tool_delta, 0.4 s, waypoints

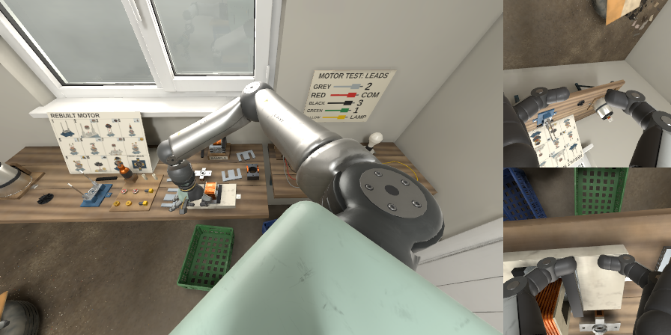R -228 647 350, 0 100 0, -100 0 -2, 22, tips 0 -21 129, 23 102 129, 0 19 130, -23 102 130. L -641 480 -68, -60 77 21, -79 -54 -30, 38, tips 0 29 129, 23 -103 129, 0 -27 131, -23 -101 131. Base. Head -45 49. Camera 677, 0 75 66, 100 0 0

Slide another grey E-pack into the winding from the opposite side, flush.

R507497461499498498516t500492500i500499500m500508500r500499500 L500500500500500500501t500500500i500501500m500500500r500497497 B500500500
